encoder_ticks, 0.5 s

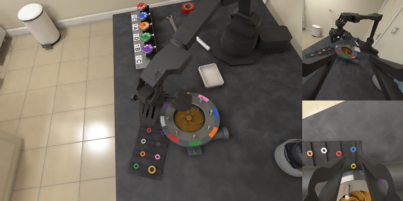R joints 44 26 84 -8 66 -122, 424 -153 866, 14 -4 -99, -20 -98 1, 27. L joints 29 -13 138 98 57 77, 274 158 1019, 4 -98 -21, -93 -12 34, 66. Camera 357 120 1438, 10 -49 -87, -99 2 -12
2548,2344,3005,1961,2797,661,27,2376,1895,3622,3162,2701,2919,66

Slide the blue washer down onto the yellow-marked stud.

2520,2393,3027,1996,2733,646,27,2376,1895,3622,3162,2701,2919,66
